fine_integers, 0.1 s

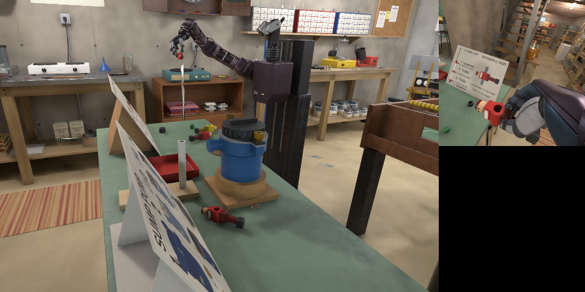R 514 -222 1139, 9 48 -87, 99 -14 2, 12, tips 13 24 105, 20 50 106, 5 49 106, -8 36 47, -18 35 42. Base. Camera 1176 1222 1245, -51 -78 -37, -84 54 3
51379,-22234,113864,-20847,-18202,-5670,1244,1260,2413,10453,1983,4963,10551,535,4872,10604,-843,3593,4706,-1832,3540,4250,0,0,0

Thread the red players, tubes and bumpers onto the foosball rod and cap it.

50421,-21481,112723,-20733,-18511,-5755,44,1367,4799,9560,1795,3872,10145,446,3639,9991,-892,3545,4671,-1801,3541,4239,19,-3,-2
